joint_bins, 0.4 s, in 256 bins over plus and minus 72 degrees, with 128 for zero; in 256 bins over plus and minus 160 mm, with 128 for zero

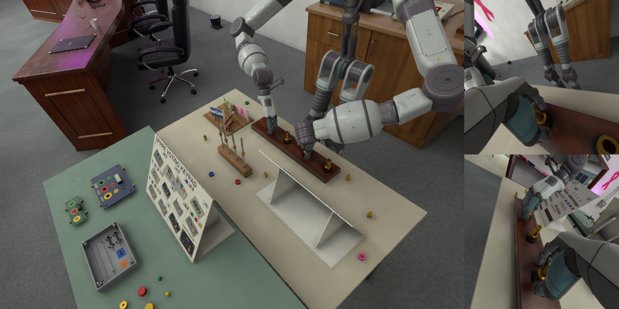R joints 47 43 -76 115 38 -50 16, 482 -9 58, 2 -2 -100, 55 84 -1, 39, tips 21 28 153, 34 87 155, 9 88 154. L joints 62 54 -84 96 105 -72 -99, 480 238 58, 0 1 -100, 66 75 1, 40, tips 21 -28 153, 34 -88 155, 9 -88 154. Torso joints 565. Base. Camera 1161 815 1017, -31 -61 -73, -80 58 -14

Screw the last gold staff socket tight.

147 125 112 114 188 134 49 84 128 128 128 128 128 128 128 128 128 121 139 130 138 124 161 168 85 128 128 128 128 128 128 128 128 128 128 128 128 128
